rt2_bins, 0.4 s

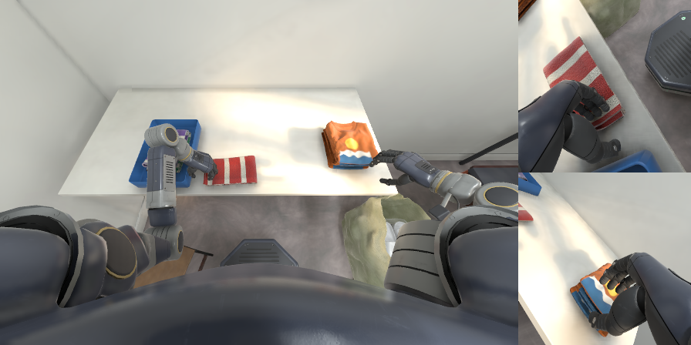R 358 -388 175, 32 19 -93, 81 46 38, 45, tips 15 17 124, 21 77 126, 4 76 125, -12 76 122, -28 79 109. L 411 231 41, -1 29 -96, -5 96 29, 46, tips 15 -17 124, 21 -77 126, 4 -78 125, -12 -78 122, -28 -79 109. Base. Head 0 62. Camera 96 -1 666, 47 0 -88, 0 -100 0

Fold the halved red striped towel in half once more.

0 128 128 128 128 128 128 136 128 128 128 128 128 128 128 128 128 128 128 128 128 128 128 129 125 140 123 128 126 32 128 142 128 128 108 126 129 113 128 128 114 128 128 115 126 128 128 128 128 128
